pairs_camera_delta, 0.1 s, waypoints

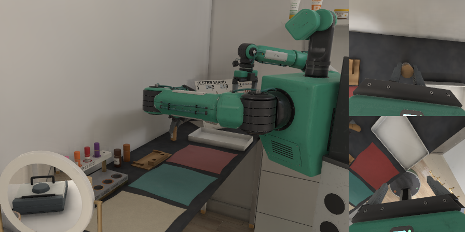R 327 -94 1548, -3 97 26, 83 -12 55, 110. L -5 70 1670, -31 85 42, 54 -21 81, 29. Base. Camera 567, 3 -97 -26

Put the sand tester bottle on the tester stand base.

R: position x=+0 y=+0 z=+0 rotation rx=+0.1 ry=+0.0 rz=+0.0 | L: position x=+2 y=-28 z=-18 rotation rx=+0.1 ry=+0.0 rz=+0.0 grip=-29
